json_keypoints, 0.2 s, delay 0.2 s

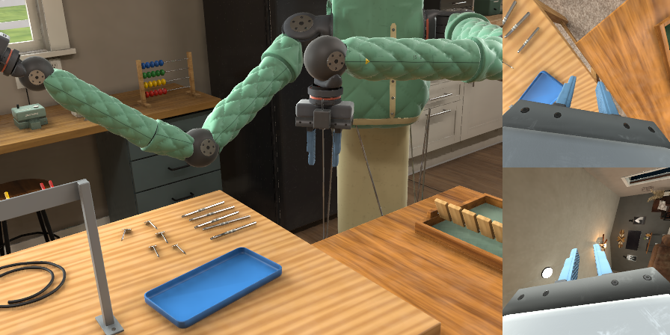R 785 -1027 1264, 44 -70 55, 19 -53 -83, 28. L 900 -152 991, 4 -4 -100, 13 99 -4, 38. Camera 2005 -107 1402, -92 -17 -36, -15 99 -6
{"right": {"points": [731.8, -942.3, 1197.7, 780.6, -1014.3, 1283.8, 789.6, -1039.6, 1244.3]}, "left": {"points": [895.6, -147.3, 1111.0, 903.9, -123.4, 990.2, 896.6, -181.0, 992.2]}}

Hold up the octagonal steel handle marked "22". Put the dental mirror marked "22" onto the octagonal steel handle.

{"right": {"points": [757.4, -966.4, 1160.7, 838.3, -990.9, 1249.1, 849.3, -1024.4, 1216.9]}, "left": {"points": [876.2, -167.0, 1095.7, 892.6, -149.5, 974.6, 877.8, -205.5, 978.4]}}
